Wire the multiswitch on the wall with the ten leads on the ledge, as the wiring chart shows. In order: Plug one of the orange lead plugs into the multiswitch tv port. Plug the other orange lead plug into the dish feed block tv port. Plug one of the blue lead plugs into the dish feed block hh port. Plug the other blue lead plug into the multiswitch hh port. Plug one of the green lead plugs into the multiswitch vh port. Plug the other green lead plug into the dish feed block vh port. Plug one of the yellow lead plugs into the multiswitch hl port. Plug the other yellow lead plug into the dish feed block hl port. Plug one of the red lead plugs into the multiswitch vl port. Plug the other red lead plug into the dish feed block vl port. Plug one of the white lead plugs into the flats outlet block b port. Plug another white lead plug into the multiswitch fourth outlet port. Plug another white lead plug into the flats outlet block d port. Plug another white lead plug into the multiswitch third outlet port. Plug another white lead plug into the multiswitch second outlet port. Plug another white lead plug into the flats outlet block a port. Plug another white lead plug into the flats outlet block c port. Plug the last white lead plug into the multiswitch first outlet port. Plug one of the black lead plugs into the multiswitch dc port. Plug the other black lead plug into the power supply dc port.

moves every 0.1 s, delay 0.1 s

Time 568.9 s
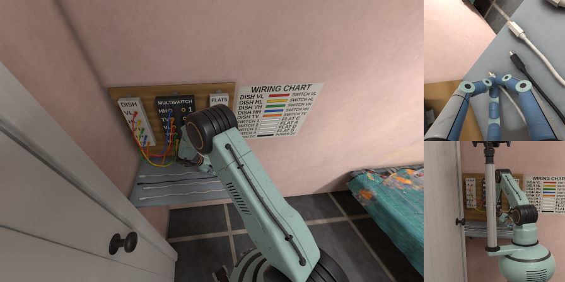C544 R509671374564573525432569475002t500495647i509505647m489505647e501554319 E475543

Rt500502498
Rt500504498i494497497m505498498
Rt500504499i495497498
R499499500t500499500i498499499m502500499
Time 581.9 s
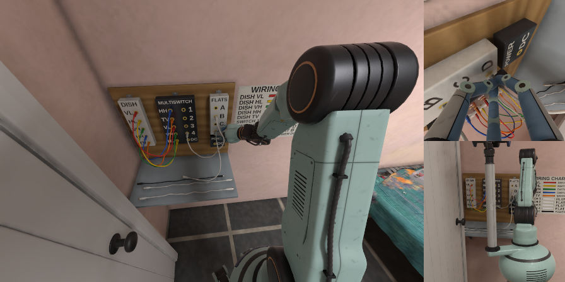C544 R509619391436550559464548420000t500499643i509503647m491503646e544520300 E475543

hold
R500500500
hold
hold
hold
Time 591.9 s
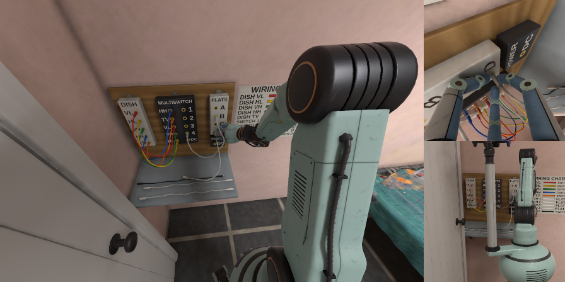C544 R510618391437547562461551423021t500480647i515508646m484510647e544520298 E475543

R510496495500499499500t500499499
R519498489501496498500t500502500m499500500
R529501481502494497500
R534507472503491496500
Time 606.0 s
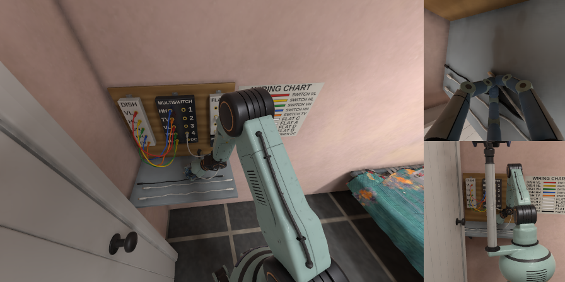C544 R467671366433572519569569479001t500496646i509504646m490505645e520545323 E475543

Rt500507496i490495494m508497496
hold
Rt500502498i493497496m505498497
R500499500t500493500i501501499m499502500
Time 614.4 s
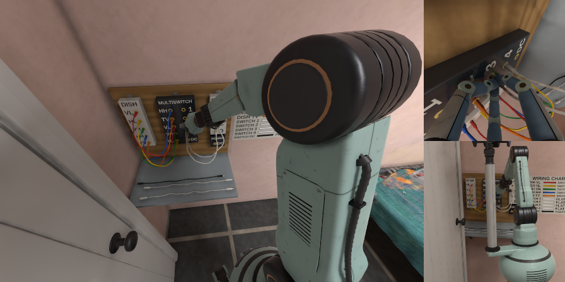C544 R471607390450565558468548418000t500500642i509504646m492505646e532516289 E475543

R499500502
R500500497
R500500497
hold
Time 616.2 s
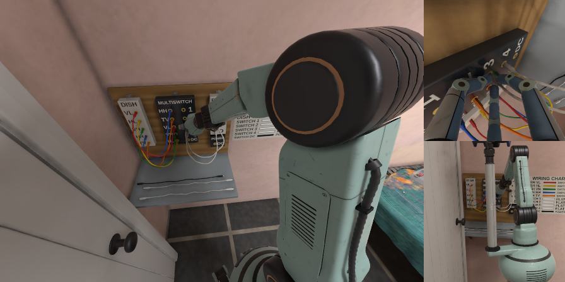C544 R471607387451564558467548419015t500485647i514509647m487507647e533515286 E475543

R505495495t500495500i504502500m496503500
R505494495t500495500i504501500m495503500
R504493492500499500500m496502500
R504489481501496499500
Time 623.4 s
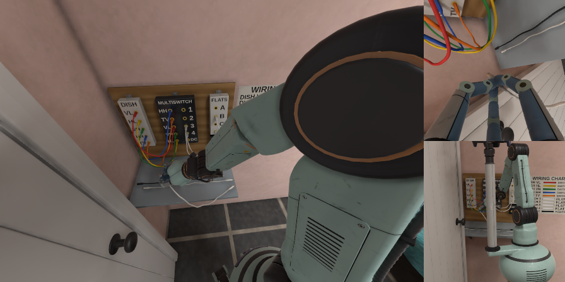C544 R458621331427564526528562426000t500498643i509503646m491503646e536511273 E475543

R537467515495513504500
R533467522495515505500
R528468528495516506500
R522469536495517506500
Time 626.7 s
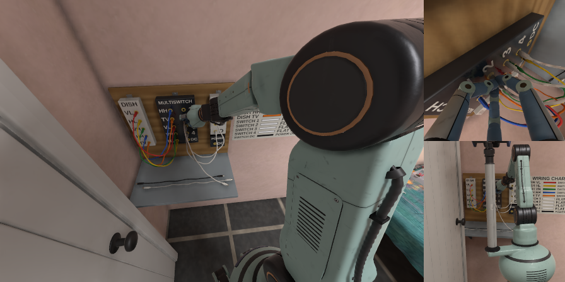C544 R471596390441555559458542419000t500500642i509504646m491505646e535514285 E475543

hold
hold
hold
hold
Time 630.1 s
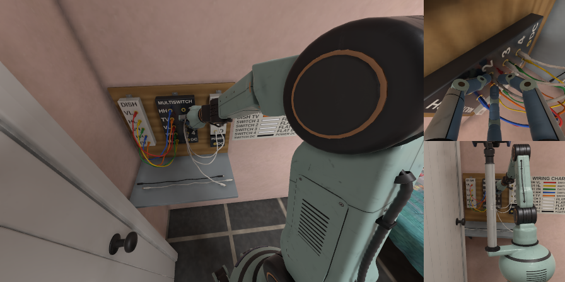C544 R472595387441554560458542420017t500483648i514508646m486508646e536513281 E475543

R506495495
R507495493500501500500
R512494485499504499500
R518493474498508499500
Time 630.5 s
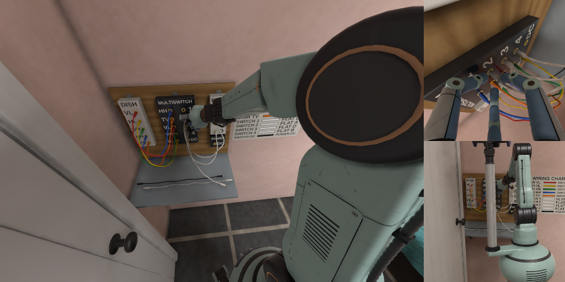C544 R475593384442555561457542420026t500478647i518511646m482511646e539511275 E475543

R522496463496512499500
R522502458495514498500
R520508457494515498500
R518514458492516497500
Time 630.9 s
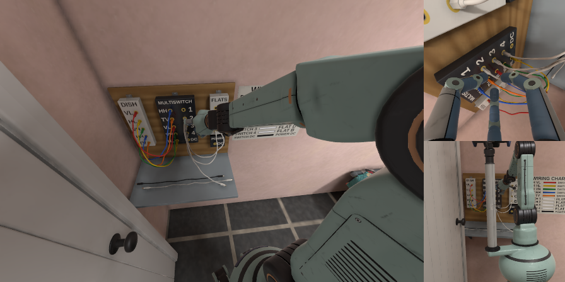C544 R485592368455559567444539427027t500478647i519511646m482511646e546508258 E475543

R516518459491516497500
R514521462490515497500
R514523465489515496500
R514524468489515496500
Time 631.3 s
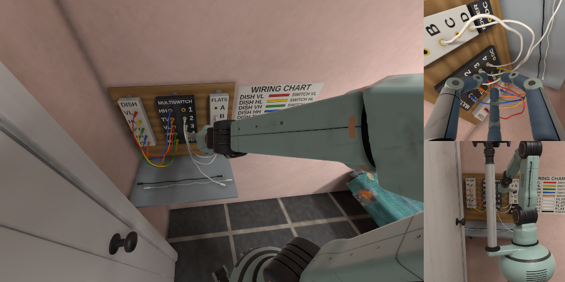C544 R493599351473569567429532438027t500478647i519511646m482511646e554508250 E475543

R515526471489514496500
R516528475488514496500
R517530480488514496500
R517533484488514496500
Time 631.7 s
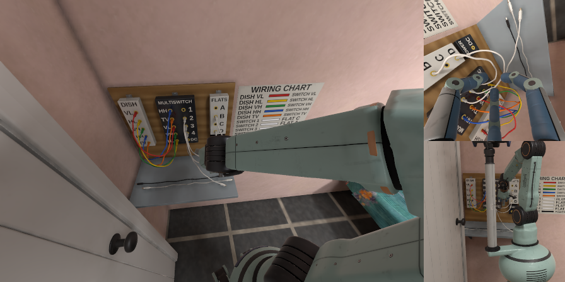C544 R500611339491581559418527449027t500478647i519511646m482511646e554508252 E475543

R517534489488514496500
R517536494489514496500
R517540498489514496500
R517542502489514496500
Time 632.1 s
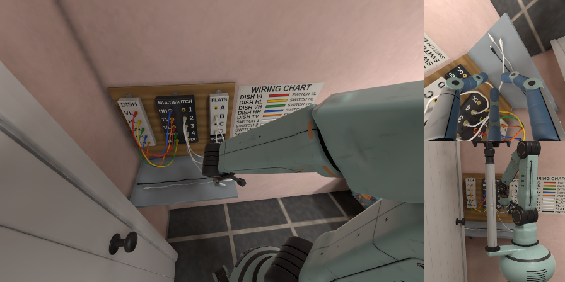C544 R508627334507589544410525463027t500478647i519511646m482511646e544509263 E475543

R517543507490515496500
R516544510490515497500
R514546515491514497500
R511545518492514497500
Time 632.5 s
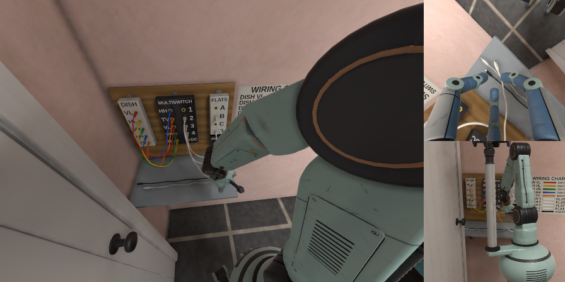C544 R516646336519594527405525480027t500478647i519511646m482511646e530515284 E475543

R508541518493512497500
R505534516495510498500
R502523510497506499500
R500512504
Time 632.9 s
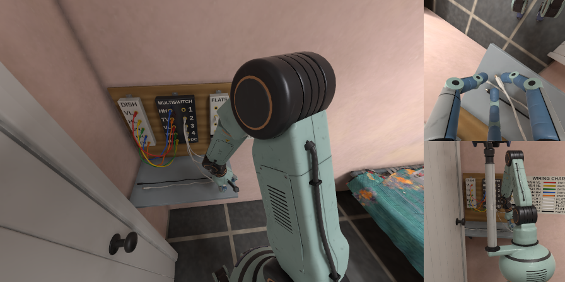C544 R519663343526596513404527494027t500478647i519511646m482511646e522526301 E475543

R499505501500501500500
hold
hold
R500500501
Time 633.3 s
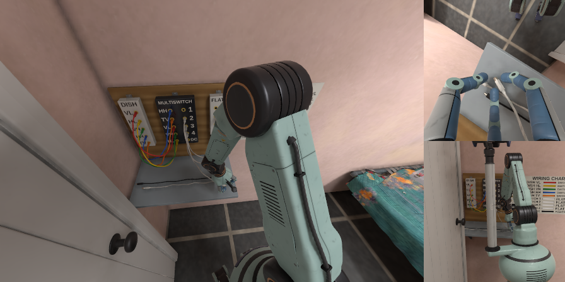C544 R519665344527596512404528495027t500478647i519511646m482511646e521527303 E475543

R497501504
R495503507500501501500
R493505508
R493506507500501501500
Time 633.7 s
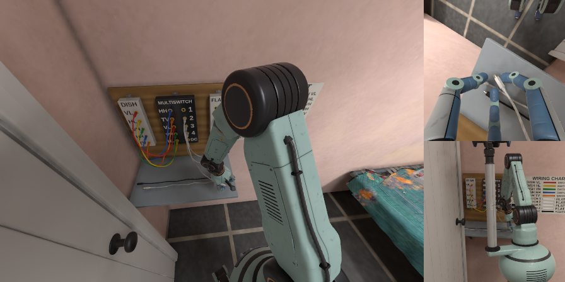C544 R517666346526596512404527496027t500478647i519511646m482511646e520528305 E475543

R494506505
R496506502
R498504500
R499501500
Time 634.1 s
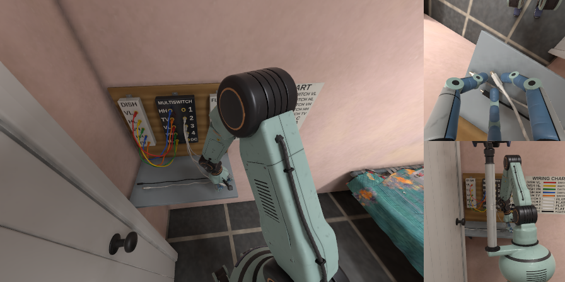C544 R515669348526596512404526497027t500478647i519511646m482511646e519530307 E475543

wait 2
Rt500505500i496498500m504498500
R499501500
Rt500505500i496498500
R500501500t500505500i496497500m504498500
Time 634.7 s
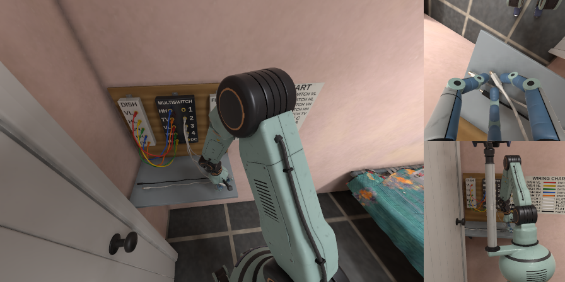C544 R515669348526596512404526497020t500482647i516510646m484509646e519530307 E475543

R500501500t500505500i496497500m504498500
Rt500505500m504498500
Rt500505500i496498500m504497500
Rt500505500i500501500m499500500
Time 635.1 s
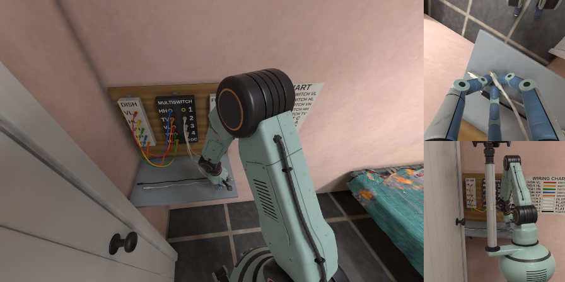C544 R515669348526596512404526497012t500488647i513507647m487507647e518531307 E475543

Rt500505500i500501500
hold
Rt500510494i484491491m516491491
Rt500514491i479487487m522488487
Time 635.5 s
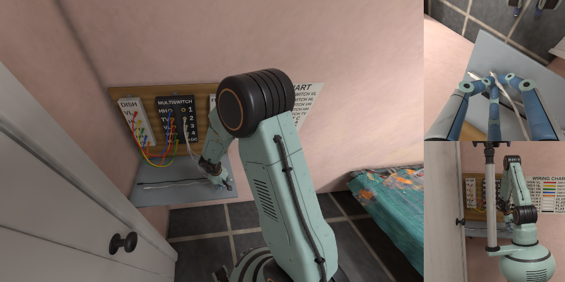C544 R515669348526596512404526497009t500493647i513508647m487507647e518531307 E475543

Ri480488488
Ri482491489
Ri481491488m519491488
Rt500511493i481490487
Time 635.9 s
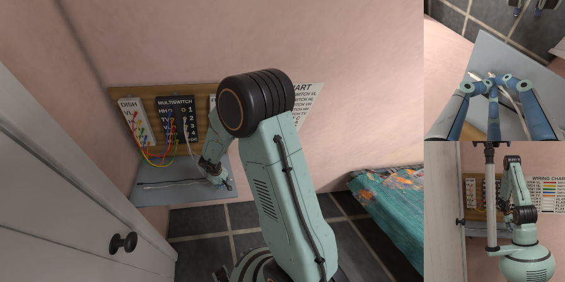C544 R515669348526596512404526497000t500497644i509504645m490503645e518531307 E475543

Rm520491487
R500499500t500505495i486493491m514494491
R501498500t500494500i497500498m503501498
R501498500t500486502i506505501m495505501
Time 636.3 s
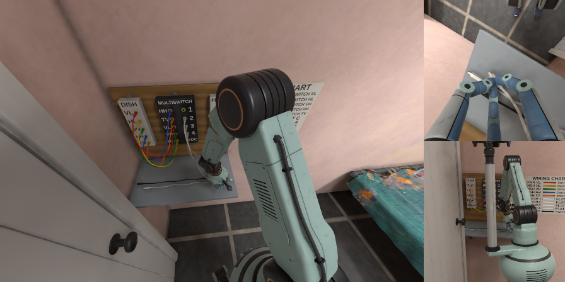C544 R515669348526596512404526497000t500496644i509503645m490503645e519530307 E475543

R501498500t500487503i507506502m493507502
Rt500491502i508507502m493507502
Ri504503501m496503501
Ri501501500
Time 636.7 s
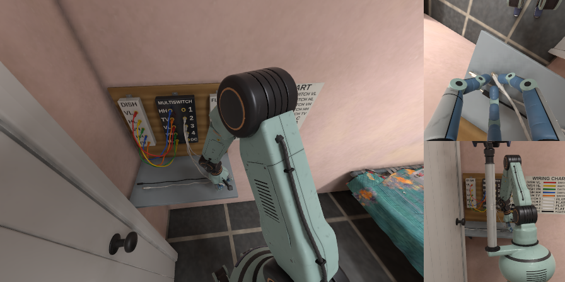C544 R515668348526596512404526497020t500482647i516509647m484509646e519530306 E475543

hold
hold
hold
hold
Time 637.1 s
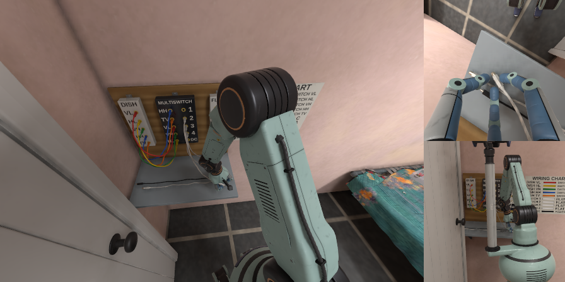C544 R515668348526596512404526497021t500482646i516510647m484510647e519530306 E475543

R499501501500500501500
R498502501
R499503500
hold
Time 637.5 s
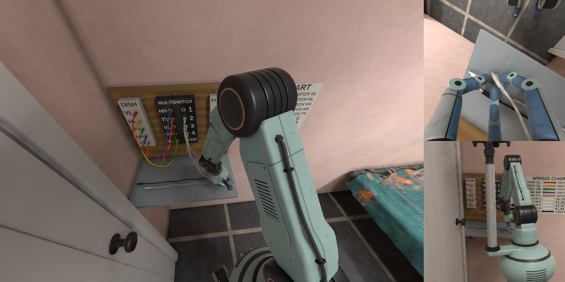C544 R515669348525596512403525497021t500482646i516510647m484510647e519530307 E475543

hold
hold
R498500500t500505500i495497500m504497500
R495501500
Rt500505500m504497500
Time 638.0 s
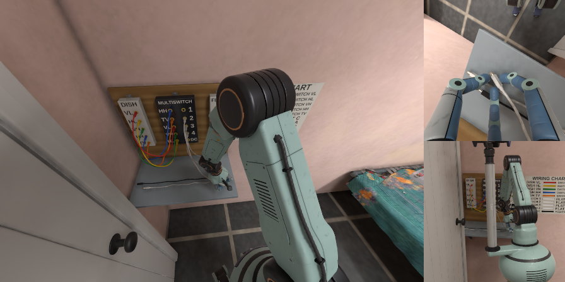C544 R514669348525596512403525497017t500484647i515509647m485509647e518531307 E475543

Rt500505500i495497500m505498500
Rt500505500i499499500m501500500
Rt500505500i499500499
Rt500503500
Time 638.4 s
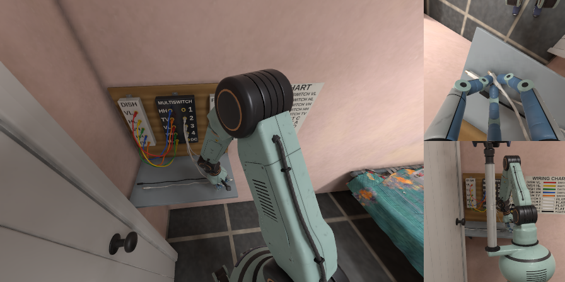C544 R514670348525596512403525497010t500490647i512507648m487507647e518531307 E475543

Rt500510494i483490490m517491490
Rt500520487i470483478m530483478
Rt500526479i463479466m537479466
Rt500523482i466482469m534483470
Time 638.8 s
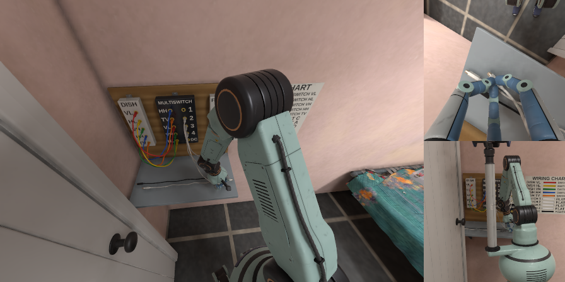C544 R514670348525596512403525497000t500496644i509503645m491503645e518531307 E475543

hold
hold
R501496500i465483468
R503492500500499500500m534483469
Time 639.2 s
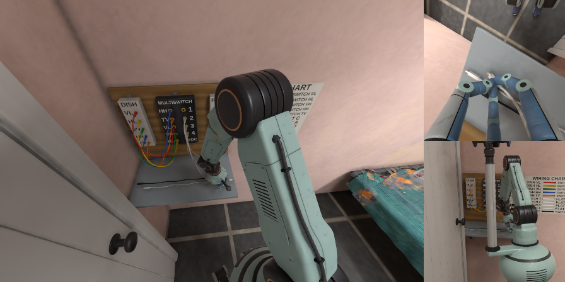C544 R514669348525596512403525497000t500497643i509503645m491503645e518530306 E475543

R507484500501498500500
R511476501502496500500
R517470501505492501500
R521467502508488502500
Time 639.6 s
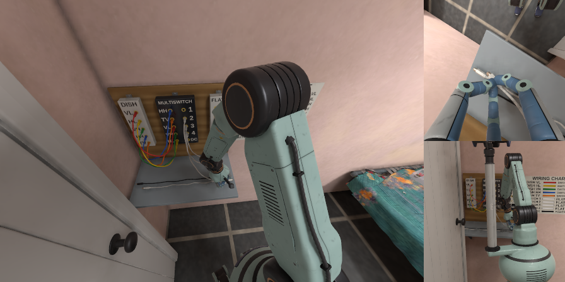C544 R517661348524596516403525492000t500497643i509503645m491503645e525523299 E475543

R522467503510486502500
R521468506510485501500
R519469509510485500500t500521484
R516471511510485500500
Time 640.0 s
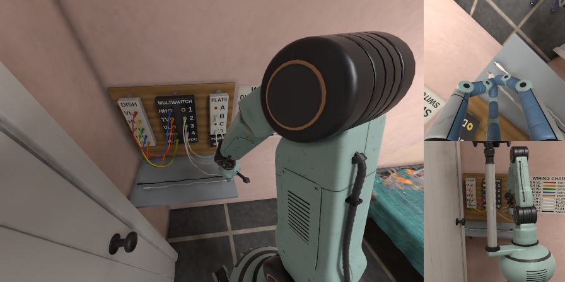C544 R526647351515593534406525475000t500497643i509503645m491503645e535514284 E475543

R514471513510484500500
R512471515510484500500
R510470517510485500500
R509469518510485500500
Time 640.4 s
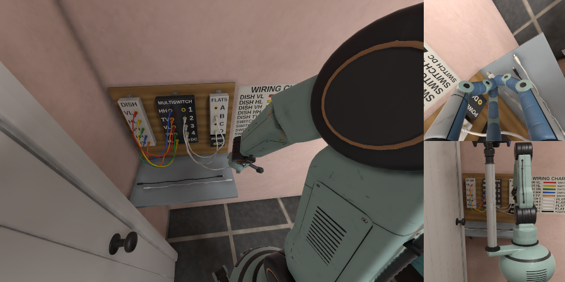C544 R532634357505586550414529457000t500497643i509503645m491502645e541510272 E475543

R507468518510484500500
R505466519510484499500
R504463520509484499500
R502460520508483499500
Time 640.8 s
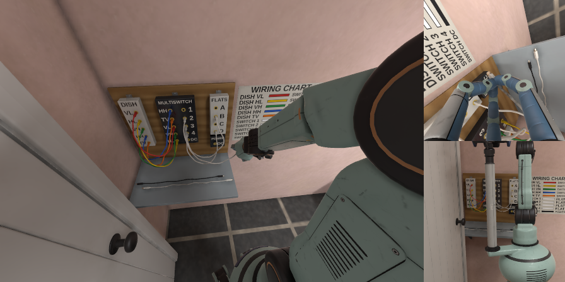C544 R534619366491578562427537443000t500497643i509503645m491502645e543509264 E475543

R501460520507483498500
R499458520507483498500
R496457520507483498500
R492457520507482498500
